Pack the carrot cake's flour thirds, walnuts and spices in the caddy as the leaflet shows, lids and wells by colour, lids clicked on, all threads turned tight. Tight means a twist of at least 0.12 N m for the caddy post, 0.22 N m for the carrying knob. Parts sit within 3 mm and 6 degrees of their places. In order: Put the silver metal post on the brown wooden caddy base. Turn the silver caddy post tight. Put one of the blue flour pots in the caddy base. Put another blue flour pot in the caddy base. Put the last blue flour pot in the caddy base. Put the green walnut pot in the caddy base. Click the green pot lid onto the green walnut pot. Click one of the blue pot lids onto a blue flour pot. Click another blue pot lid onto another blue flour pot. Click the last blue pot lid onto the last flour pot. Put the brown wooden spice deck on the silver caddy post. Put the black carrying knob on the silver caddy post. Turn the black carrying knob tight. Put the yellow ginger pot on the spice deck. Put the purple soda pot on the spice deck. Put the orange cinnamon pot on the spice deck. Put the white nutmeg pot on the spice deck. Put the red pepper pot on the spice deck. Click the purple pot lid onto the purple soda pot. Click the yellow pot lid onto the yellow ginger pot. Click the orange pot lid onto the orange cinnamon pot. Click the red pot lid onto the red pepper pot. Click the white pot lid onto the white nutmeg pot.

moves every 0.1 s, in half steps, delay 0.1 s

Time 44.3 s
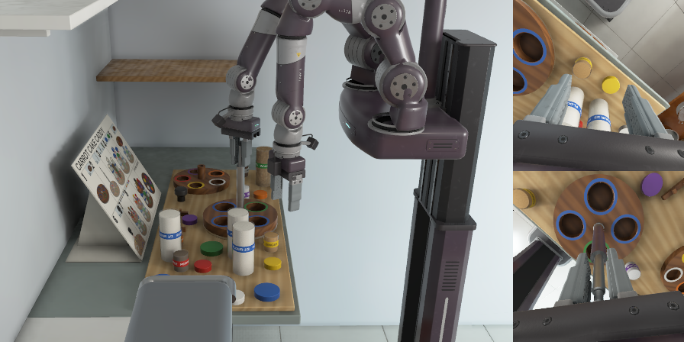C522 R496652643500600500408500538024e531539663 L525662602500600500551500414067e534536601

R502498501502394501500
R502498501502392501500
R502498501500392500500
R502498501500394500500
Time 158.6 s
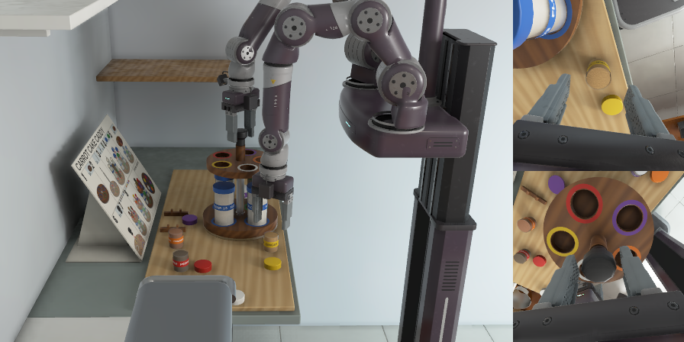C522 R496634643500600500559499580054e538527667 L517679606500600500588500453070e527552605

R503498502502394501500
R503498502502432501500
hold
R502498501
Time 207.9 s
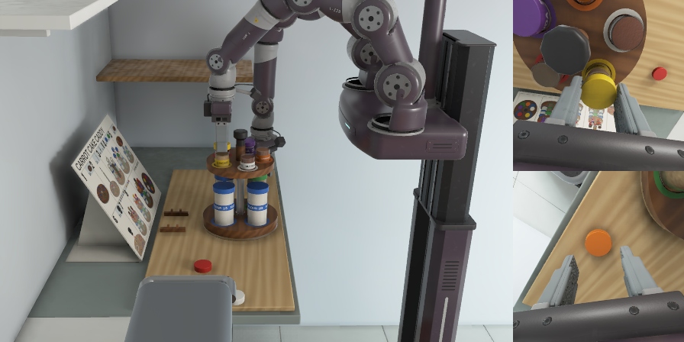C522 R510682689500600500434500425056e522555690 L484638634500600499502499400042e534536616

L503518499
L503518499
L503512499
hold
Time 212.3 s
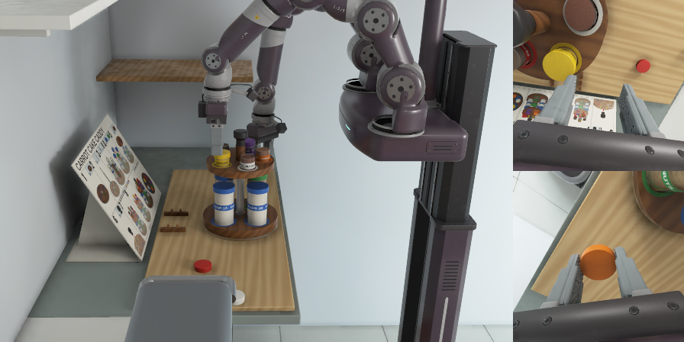C522 R510668689499600500434499425043e531544690 L481635617500600500502500400056e534533607

R516410436 L484546398
R521426418 L487550402
R522438406 L488556410
R519446400497500498500 L490566426
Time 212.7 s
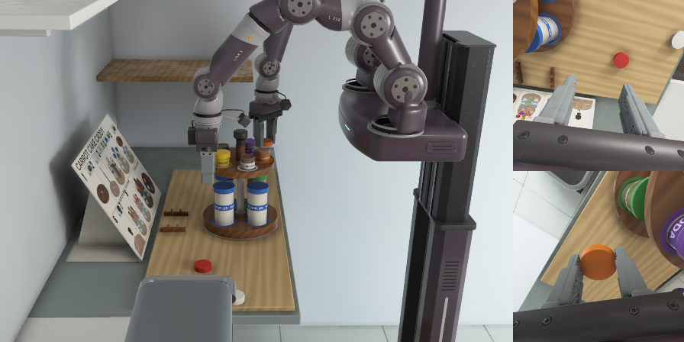C522 R513649677499600501434500425043e543529683 L477645595500600501502501400056e528540596

R516450397 L492574444
R502452400 L494578462
R483454404 L497578479
R475470423 L499578490
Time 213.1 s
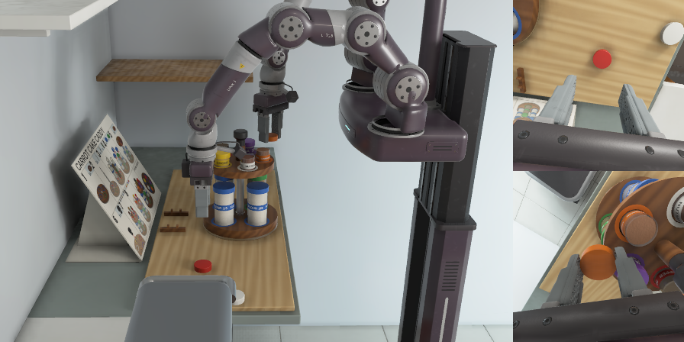C522 R515638655500600500433500425043e551524674 L475661583500600501502501400056e521552588

R481494453 L499578497
R488508478 L502568501
L502552504
L502532504
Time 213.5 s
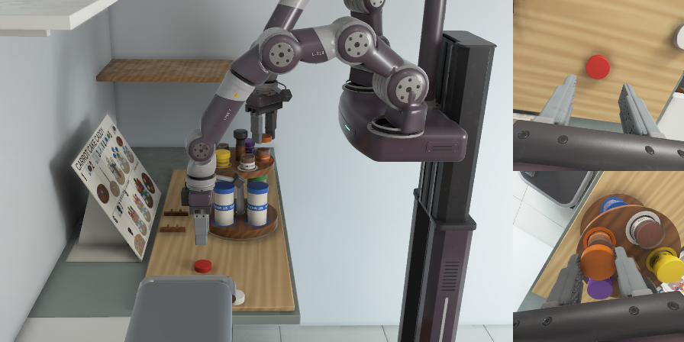C522 R511636644500600500433500425043e548525669 L475677581501600500502500400056e517565587

R503498502 L503512502
hold
hold
hold
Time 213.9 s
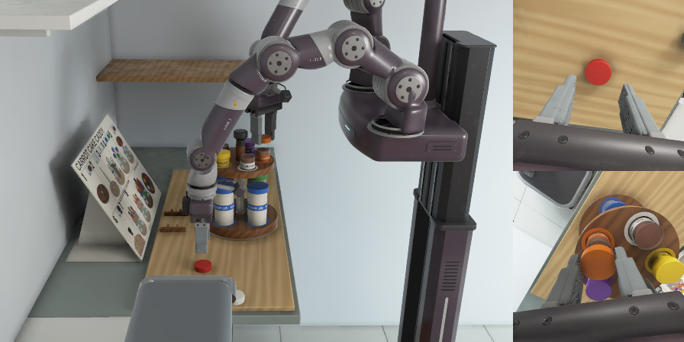C522 R511636644500600499433500425043e548525669 L475682581500600500502500400056e516568587

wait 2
R502498504 L501496503
hold
R503498502 L501498503
hold
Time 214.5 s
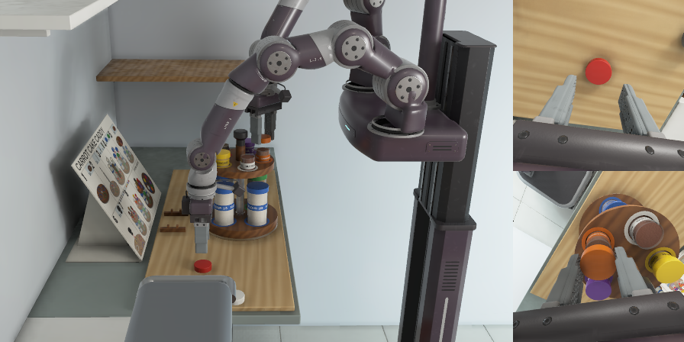C522 R510636644500600499433500425043e548525669 L475681581500600500502500400056e516568587

hold
R502506501
R502516501
R503518499
R503516499
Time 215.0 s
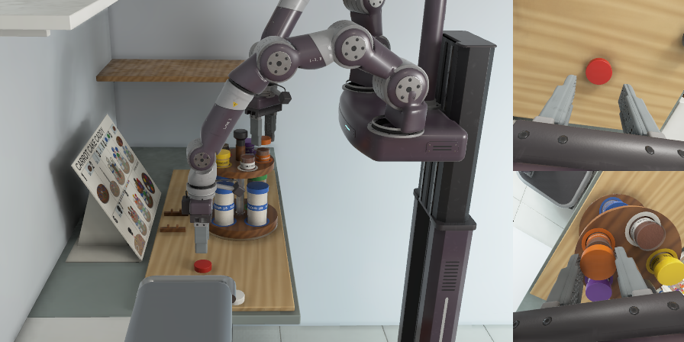C522 R510638644500600500433500425043e547526668 L475682581500600500502500400056e516568587

R502514501
R502512501
R503510502
R503508502
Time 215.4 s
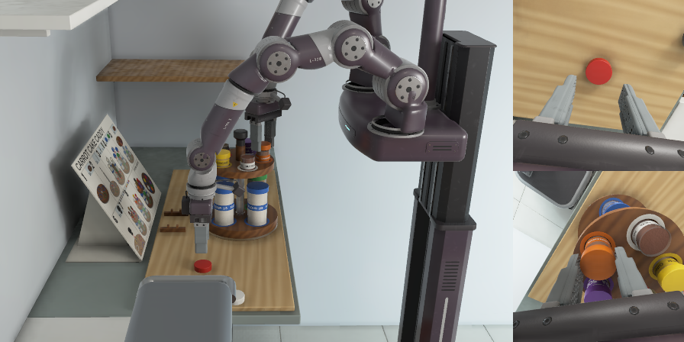C522 R510641643500600499433500425043e546528667 L475682581500600500502500400056e516568587

R502506501
hold
R502498501
hold
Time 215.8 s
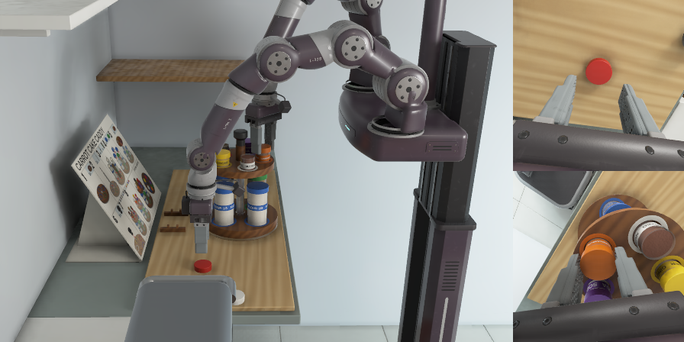C522 R511643643500600499433500425043e545529667 L475682581500600500502500400056e516568587

R503500502 L503500502
R502508501 L503514502
R502518501 L502532501
R502518501 L500548500
R502520501 L502558501
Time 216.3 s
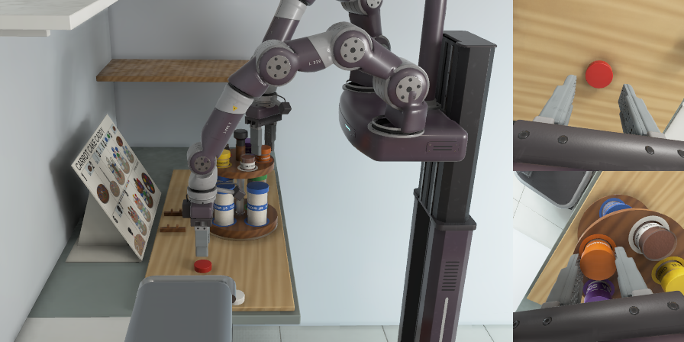C522 R511644643500600500433500425043e545530666 L475685582500600500502500400056e515571587

L502552501
R502516501 L500540500
R502504501 L498520499
R502490501
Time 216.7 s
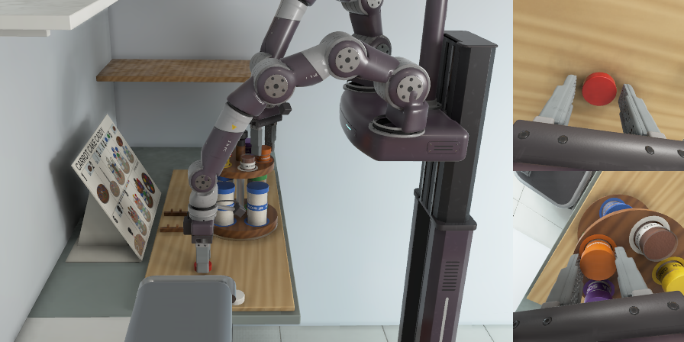C522 R511644644500600500434500425043e544530666 L475695582500600500502500400056e514581587

R502488501
R503490502 L503496502
hold
hold
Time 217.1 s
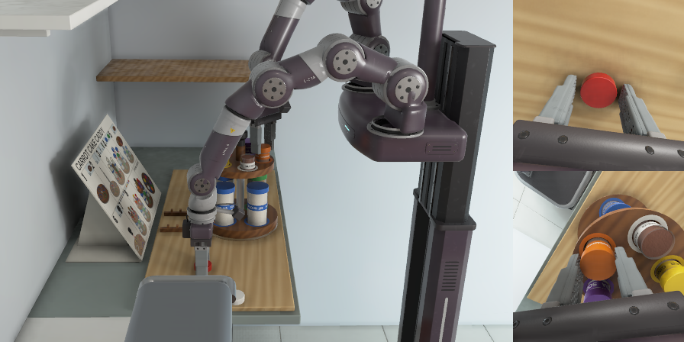C522 R510642643500600499433500425042e545529667 L475697581500600500502500400056e514582587

L502498501498500499500
hold
R502502501
R503508502
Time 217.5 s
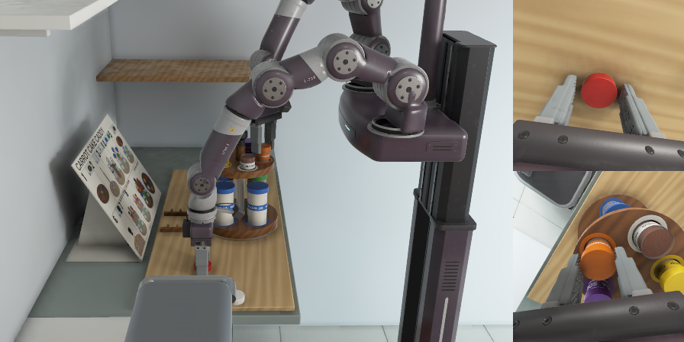C522 R510642643500600499433500425042e545529667 L475697581500600500502500400056e514582587

R504510501
hold
hold
R502502501498500499512 L502498501500500500460
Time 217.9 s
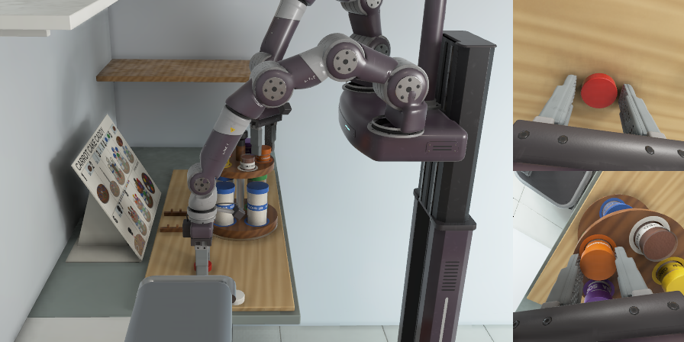C522 R511644643500600500434500425042e545530666 L475697582500600500502500400056e514582587

L502498501500500500460
L502498501500500500460
R503498502 L502498501500500500490
R503496502 L502496501500500500490
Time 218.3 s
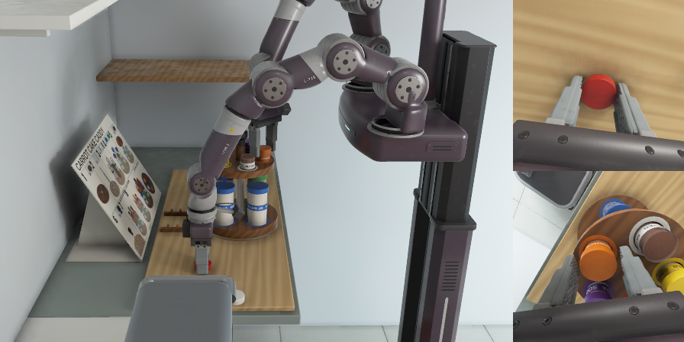C522 R511644643501600499434500425054e544530666 L475697582500600500502500400042e514582587

R503484502 L502482501500500500490
R504468505 L502462501
R509444516500498500500 L503432502
R518434534500496500500 L504408505500500500500
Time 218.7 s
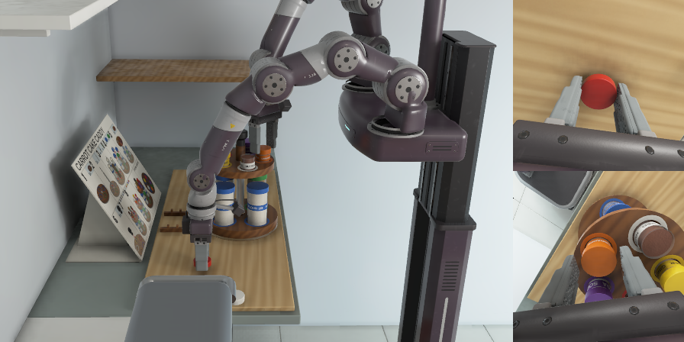C522 R511641644500600499434499425054e546528668 L475693581500600500502500400043e514578587

R530460559502490501500 L502398518
R540498580502486501500 L497402537
R543526589500486500500 L491416564
R542536591501486498500 L485432586
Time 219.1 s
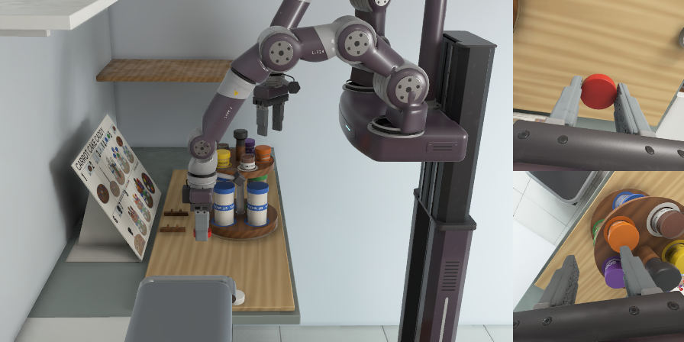C522 R515633652500600499438499422054e554521676 L475676584499600500502500400043e518561590

R542540591503484499500 L484440595
R543540589502484501500 L487442595
R544538585502486501500 L487440595
R543536579503488499500 L489440596
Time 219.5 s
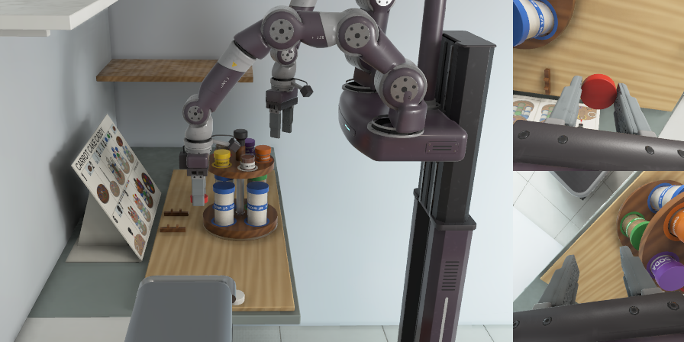C522 R525641674500600498448498415054e555521684 L471660604500600499502499400043e520552601

R532526560503490499500 L489438596
R522516539503494499500 L494440595
R511508519 L501440595
R506502506502498501500 L512440593
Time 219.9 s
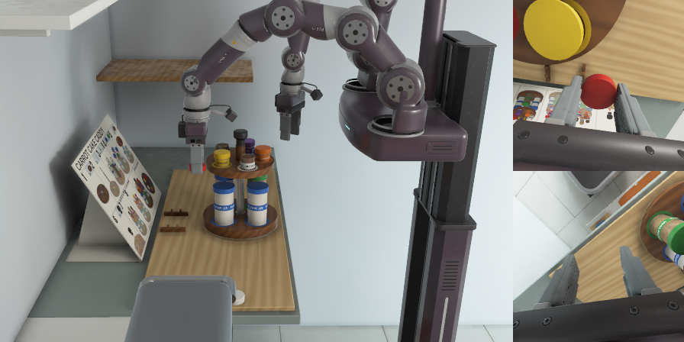C522 R531647686500600498454499411054e553524689 L469648622500600499502499400043e523547612

L531442586
L549446581
L562460573
L562478561
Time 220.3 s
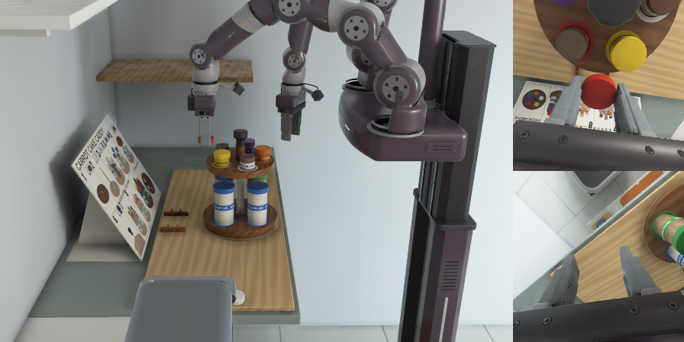C522 R531648688500600499455499411054e553524690 L474635643500600499502499400043e529541621

L542506538
L517524514
L504522501
hold
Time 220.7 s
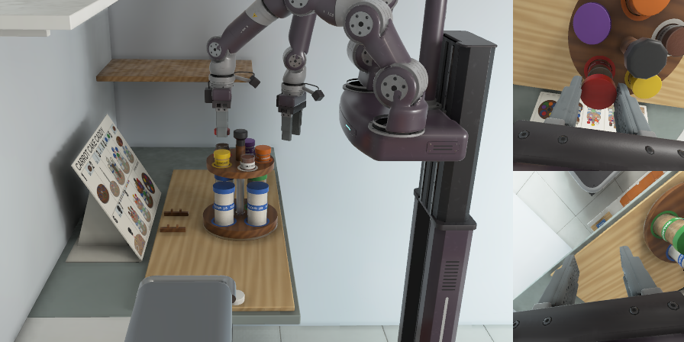C522 R532648688500600499455499411054e553524690 L483634652500600499502499400043e533539626

hold
hold
hold
hold
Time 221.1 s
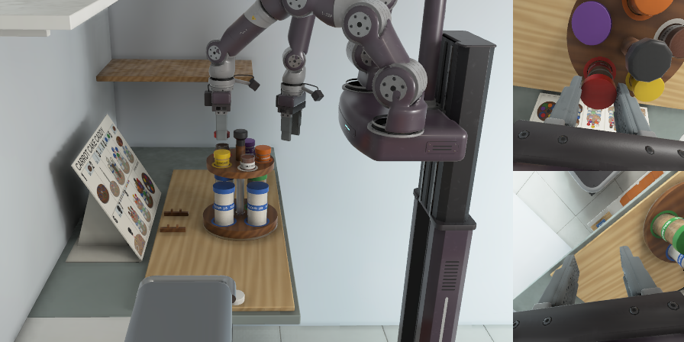C522 R532648688500600499455499411054e553524690 L483636652500600499502499400043e533539626

R501500496 L501498496
hold
R502498497
hold
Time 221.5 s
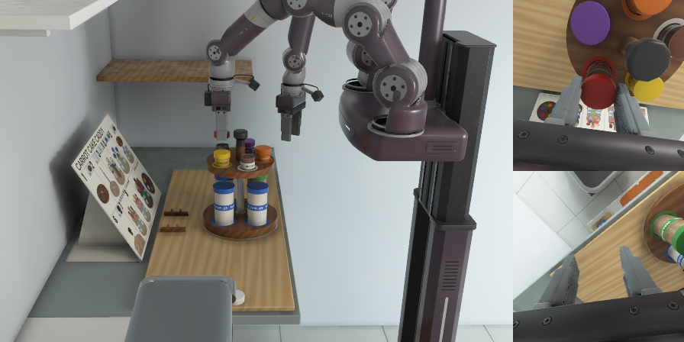C522 R531648687500600499455499411054e553524689 L483636652500600499502499400043e533539625

hold
hold
L504508498
L504516498
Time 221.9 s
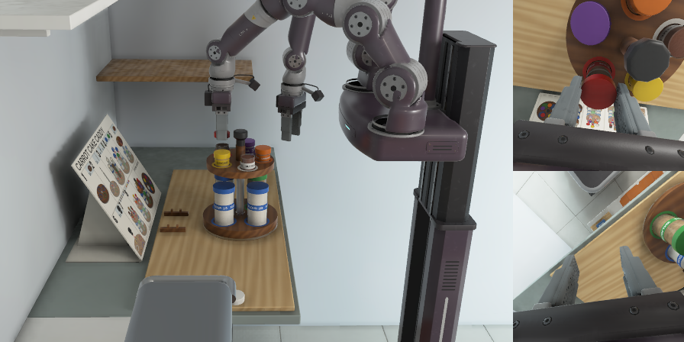C522 R532648687500600499455499411054e553524689 L483636652500600499502499400043e533539625

L504518498
L504516498
L504512498
L503510499
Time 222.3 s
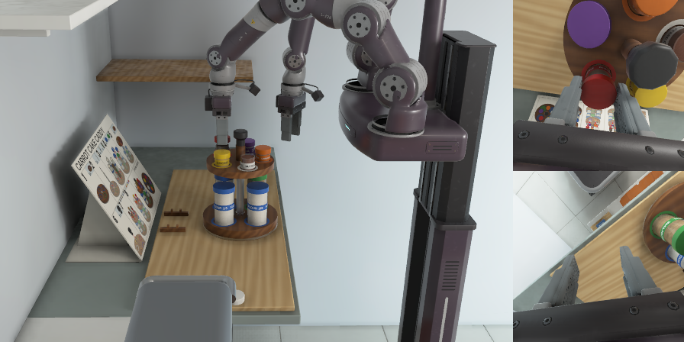C522 R531648687500600499455499411054e553524689 L483640651500600499502499400043e532541626

L503510499
L503510499
hold
hold
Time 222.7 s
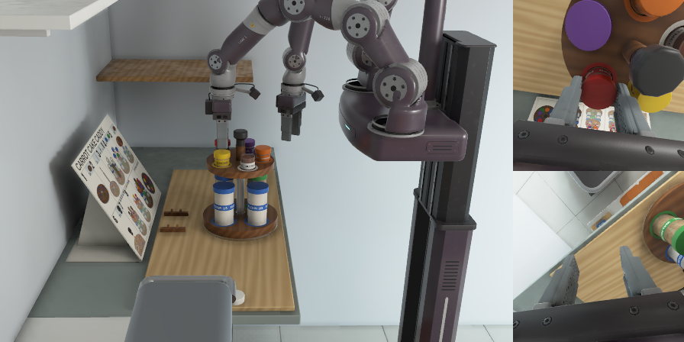C522 R532648687500600499455499411054e553524689 L483642652500600499502499400043e532542626

hold
L504510498
L504518498
L501518498
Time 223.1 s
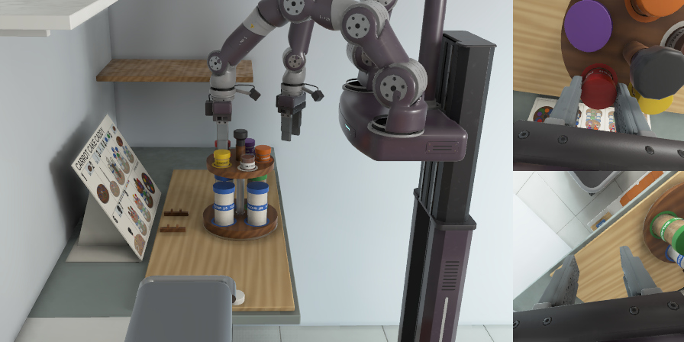C522 R532648687500600499455499411054e553524689 L483643652500600499502499400043e531543627

L501520498
hold
L504516498
L504502498
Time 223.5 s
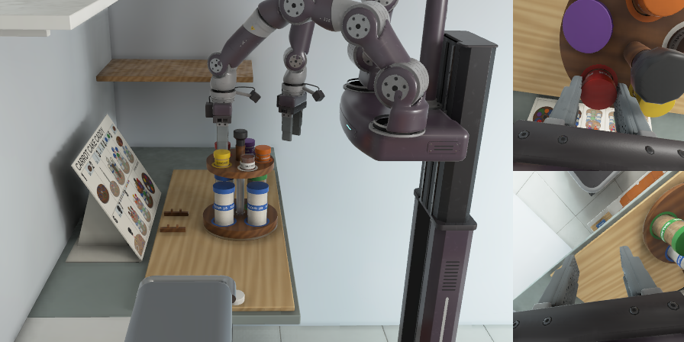C522 R532648687500600499455499411054e553524689 L483644652500600500502500400043e531543627

L504488498
L504486498
hold
hold
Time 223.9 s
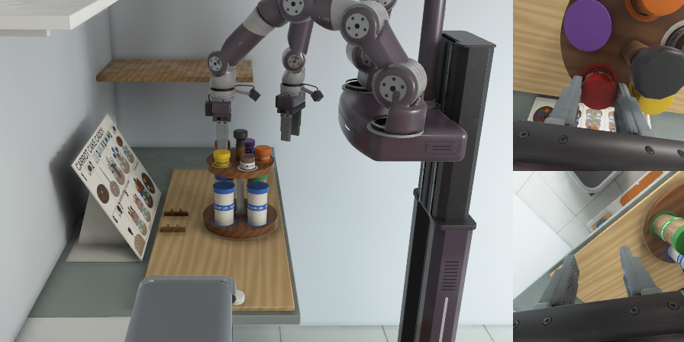C522 R531648687500600499455499411054e553524689 L483643652500600499502499400043e532542626

L503496499
L503498499
L501504498
L501510498
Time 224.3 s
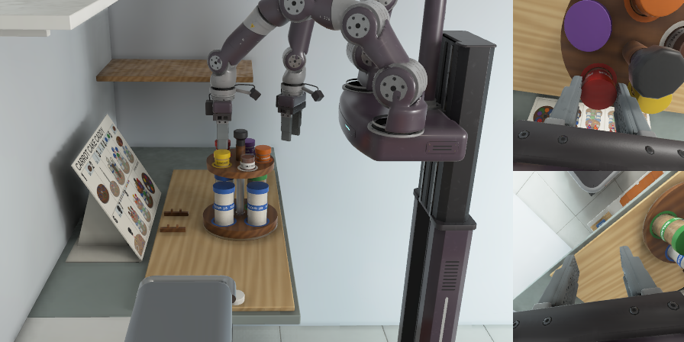C522 R531648687500600499455499411054e553524689 L483642652500600499502499400043e532542626

hold
hold
hold
L503500499500500500513
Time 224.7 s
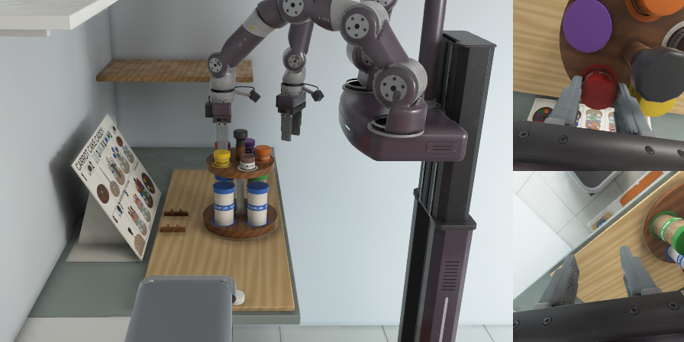C522 R532648687500600499455499411054e553524689 L483644652500600499502499400043e531543627

hold
hold
hold
L502488497
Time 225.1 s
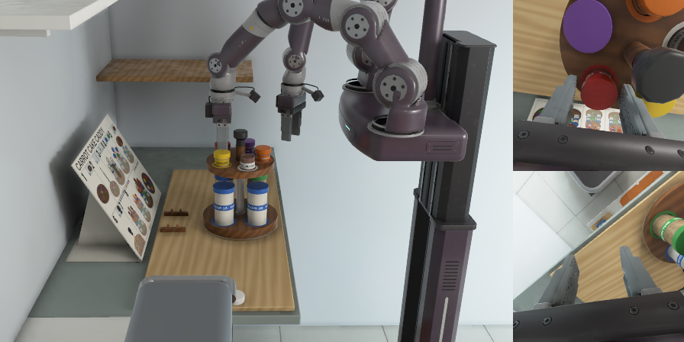C522 R532648687500600499455499411054e553524689 L483644652500600499502499400056e531543627

L502472497
L500452486
L498430467
L495442439
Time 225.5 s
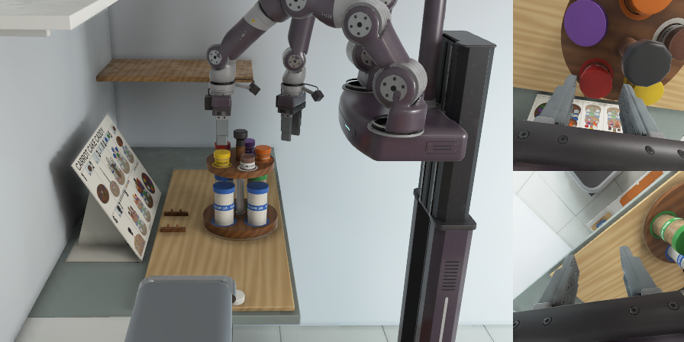C522 R531648687500600499455499411054e553524689 L483638651500600499502499400056e533540625

L490478411
L489512394
L495528388
L503532389
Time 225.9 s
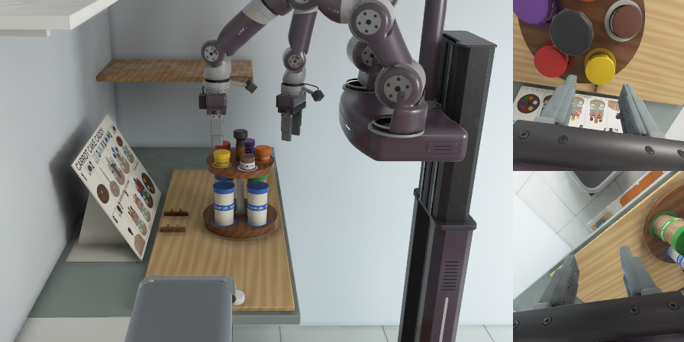C522 R532648687500600499455499411054e553524689 L481634631500600500502500400056e534534615

L512534390
L519534392
L522532392
L524532393
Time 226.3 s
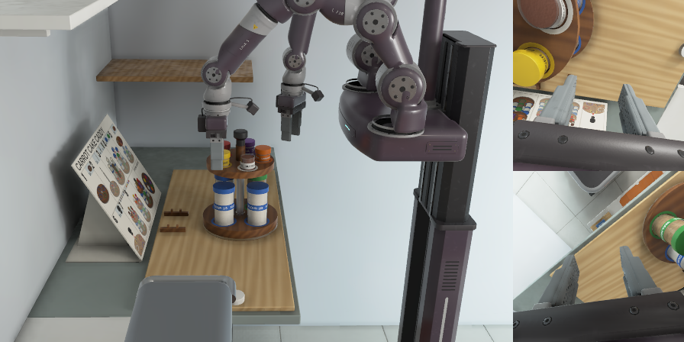C522 R532648687500600499455499411054e553524689 L483641607500600500502500400056e532535604

L526534392
L525534391
L526534392
L526534392
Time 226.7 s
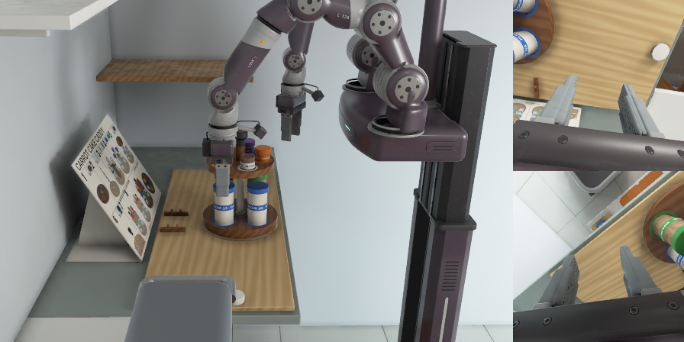C522 R531648687500600499455499411054e553524689 L488648584500600501502501400056e532537591

L526534392
L526536397
L524544403
L521554415
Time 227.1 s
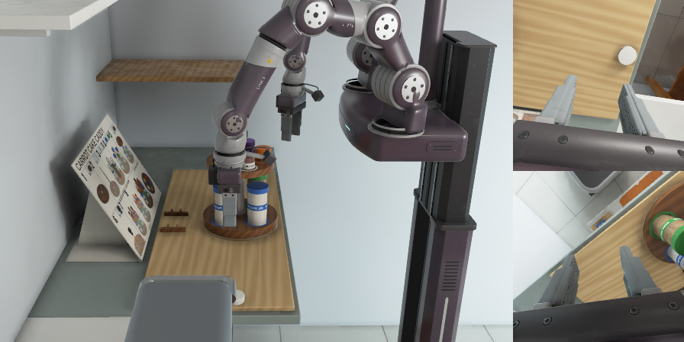C522 R532648687500600499455499411054e553524690 L493656562500600501502501400056e531542578

L517566432
L512574453
L508578474
L505570489
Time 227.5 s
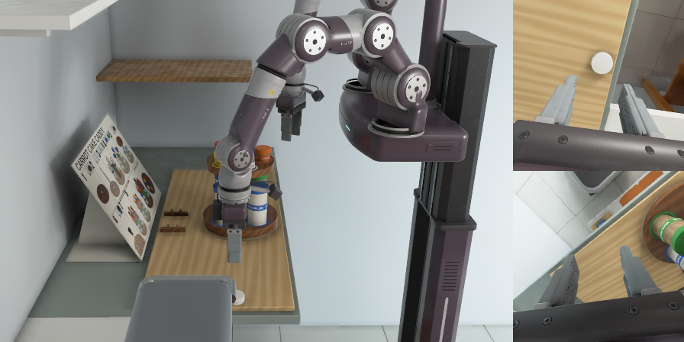C522 R532648687500600499455499411054e553524689 L495671549501600501502501400056e529553567

L502554497
L503534499
hold
hold
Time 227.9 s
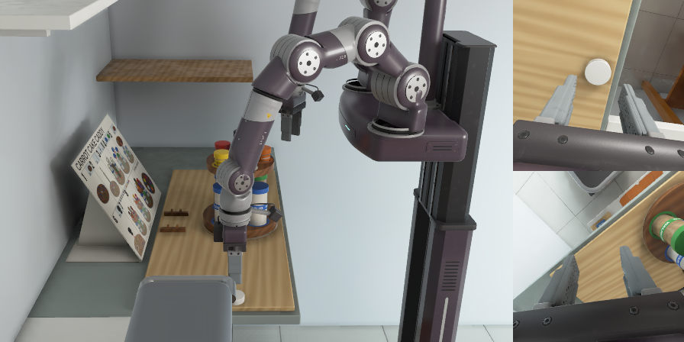C522 R531648687500600499455499411054e553524689 L496681548501600500502500400056e526563564

L501498503
hold
L502508501
L502522501
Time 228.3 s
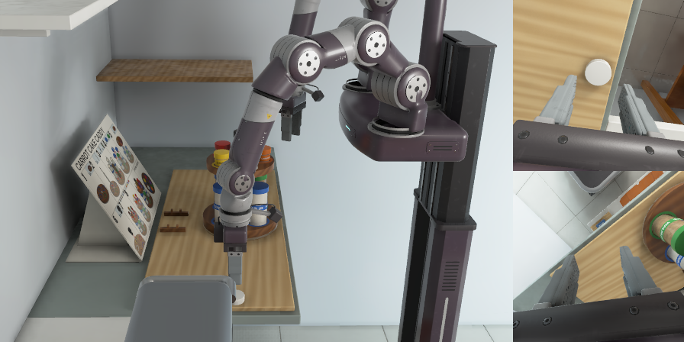C522 R532648687500600499455499411054e553524689 L496682548500600500502500400056e526564564

L502540501499500502500
L501556503
L499556502
L502544501
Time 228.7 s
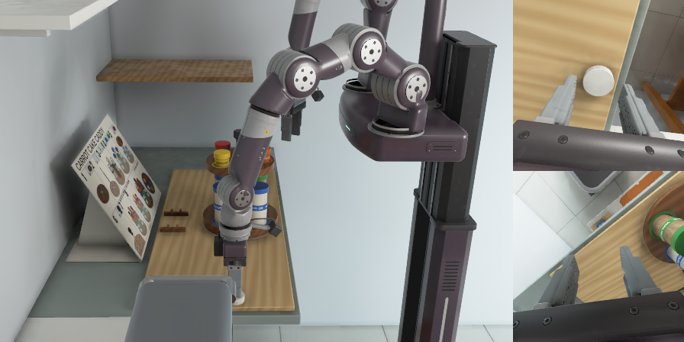C522 R532648687500600499455499411054e553524689 L496692548500600500502500400056e525571564

L502528501
hold
hold
hold
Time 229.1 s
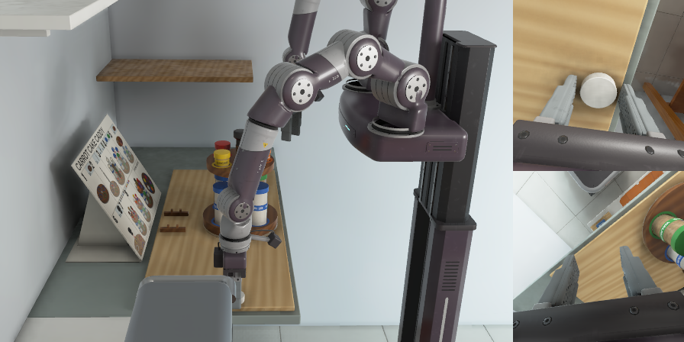C522 R532648687500600499455499411054e553524689 L495697548500600500502500400056e524577563

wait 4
L501498503
hold
hold
hold
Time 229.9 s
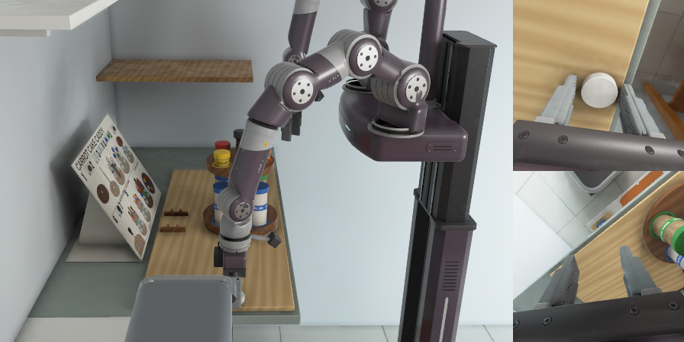C522 R532648687500600499455499411054e553524689 L495697549500600499502500400056e524577563

L502498501502500501460
L502498501502500501460
L503498502500500500460
L503498502500500500490
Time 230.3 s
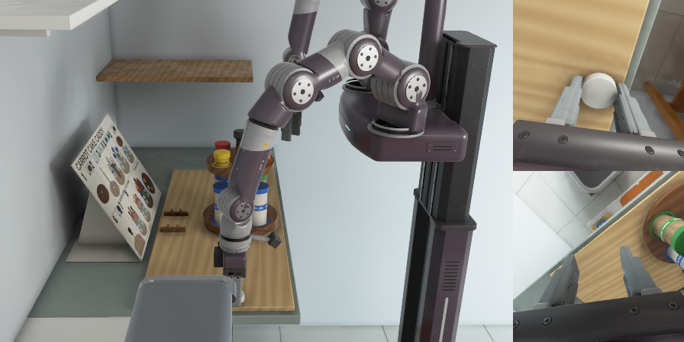C522 R532648687500600499455499411054e553524689 L495697549499600500502500400042e524577563

L502490501500500500490
L502474501500500500490
L502452511499502502500
L504430529500506500500
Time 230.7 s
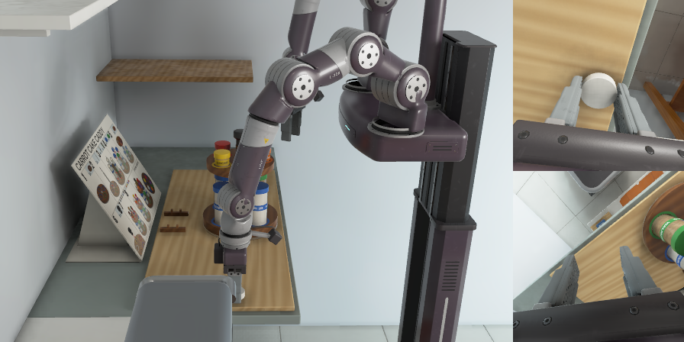C522 R531648687500600499455499411054e553524689 L495694549499600500502500400042e524575563

L505422554501510498500
L507426575501514498500
L509434588501516498500
L507436589501516498500
